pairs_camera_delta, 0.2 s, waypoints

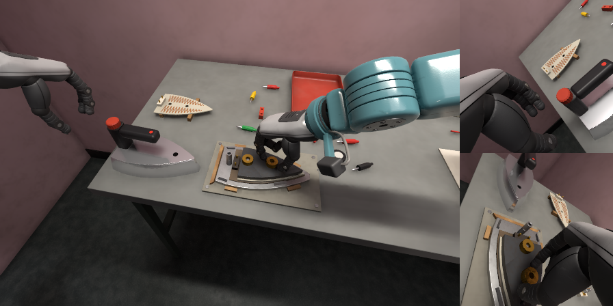R 87 15 442, 1 64 77, -74 -51 43, 16, tips 15 25 124, 15 69 126, 6 43 73. L -285 -67 399, 0 63 77, -25 75 -61, 38, tips 15 -20 125, 24 -73 126, 7 -74 126. Base. Camera 1203, 0 -63 -77

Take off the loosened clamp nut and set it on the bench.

R: position x=-1 y=-2 z=+0 rotation rx=+0.5 ry=+14.5 rz=+18.5 grip=-1 thumb thumb_x=+0 thumb_y=+0 thumb_z=+0 index index_x=+0 index_y=-1 index_z=-1 middle middle_x=+0 middle_y=+0 middle_z=+1 | L: position x=+1 y=-1 z=-1 thumb thumb_x=+0 thumb_y=+0 thumb_z=+0 index index_x=+0 index_y=+0 index_z=+0 middle middle_x=+1 middle_y=+0 middle_z=+0 | base forward=+0 left=+0 turn_left=+0.0
